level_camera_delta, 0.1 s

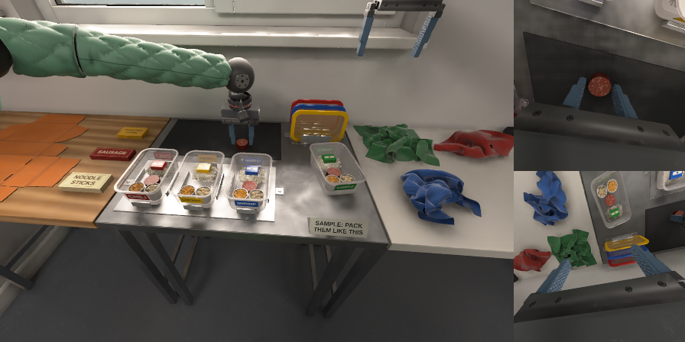R 296 130 542, 0 100 0, -100 0 8, 110. L -50 414 601, 0 100 0, -100 0 8, 49. Head 5 42. Camera 1268, 0 68 74, 100 0 0

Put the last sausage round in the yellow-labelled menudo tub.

R500500500500500500500 L500512499500500500500
